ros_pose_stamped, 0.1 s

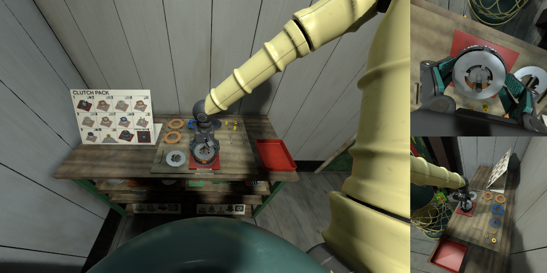R 553 -45 874, -1 0 -100, 6 100 0, 98. Base. Head -5 45. Camera 132 -8 1395, 71 -7 -71, -9 -100 0
pose: {position: {x: 0.5528, y: -0.0452, z: 0.8736}, orientation: {x: -0.030, y: -1.000, z: 0.000, w: 0.004}}
gripper: {position: 0.0975}
base: {forward: 0.0000, left: 0.0000, turn_left: 0.000}
head: {pan: -0.094, tilt: 0.783}

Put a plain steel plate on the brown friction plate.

pose: {position: {x: 0.5522, y: -0.0449, z: 0.8732}, orientation: {x: -0.030, y: -1.000, z: 0.000, w: 0.003}}
gripper: {position: 0.0935}
base: {forward: 0.0001, left: 0.0000, turn_left: 0.000}
